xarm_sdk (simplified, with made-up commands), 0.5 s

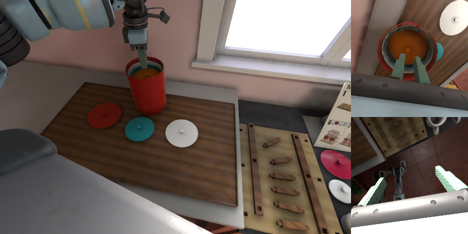R 328 -302 317, 0 0 -100, 1 -100 0, 110. L 608 333 223, 0 0 -100, -87 -50 0, 21. Base. Head 24 52. Camera 200 30 544, 56 25 -79, 41 -91 0
right.set_servo_cartesian([327.9, -302.0, 316.7, -179.9, -0.2, 0.4])
right.set_gripper_position(850)
left.set_servo_cartesian([608.2, 333.3, 223.2, 180.0, -0.2, -60.2])
left.set_gripper_position(159)
base.move(0.0, 0.0, 0.0)
head.move(24.0, 51.9)

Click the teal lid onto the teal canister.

right.set_servo_cartesian([327.7, -301.8, 316.7, -179.9, -0.2, 0.4])
left.set_servo_cartesian([513.9, 316.3, 234.1, 180.0, 0.0, -70.1])
head.move(24.0, 51.7)
